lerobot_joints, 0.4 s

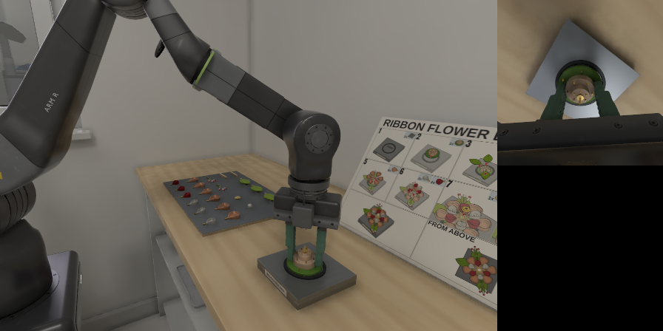R joints 19 45 78 0 57 -59, 555 -236 45, 0 1 -100, 64 -77 0, 40. Torso joints 384. Base. Camera 247 -601 346, 45 85 -27, 88 -47 -1
{"j1.pos": 18.8, "j2.pos": 44.7, "j3.pos": 77.9, "j4.pos": 0.5, "j5.pos": 57.4, "j6.pos": -58.9, "grip.pos": 36, "t1.pos": 384.3, "forward.pos": 0.0, "left.pos": 0.0, "turn_left.pos": 0.0}

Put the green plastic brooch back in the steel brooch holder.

{"j1.pos": 18.8, "j2.pos": 45.1, "j3.pos": 78.0, "j4.pos": 0.5, "j5.pos": 56.8, "j6.pos": -58.9, "grip.pos": 28, "t1.pos": 384.3, "forward.pos": 0.0, "left.pos": -0.2, "turn_left.pos": 0.0}
